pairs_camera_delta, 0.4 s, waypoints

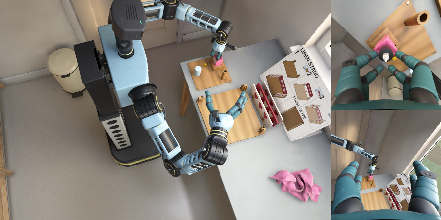R 221 -47 1029, 26 -87 42, 89 5 -45, 112, tips 19 -66 131, 19 66 131, -19 66 131, -19 -66 131. L 289 -317 1593, -1 36 93, -42 84 -34, 36, tips 19 27 130, 19 -25 131, -19 -13 131, -19 13 131. Base. Camera 1475, 1 -36 -93

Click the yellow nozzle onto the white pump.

R: position x=+0 y=+0 z=+0 rotation rx=+0.0 ry=-0.1 rz=+0.0 | L: position x=+0 y=+0 z=+0 grip=+5 thumb thumb_x=-1 thumb_y=+2 thumb_z=+0 index index_x=+0 index_y=-3 index_z=+0 middle middle_x=+0 middle_y=-15 middle_z=+0 ring ring_x=+0 ring_y=+15 ring_z=+0 | base forward=+0 left=+0 turn_left=+0.0
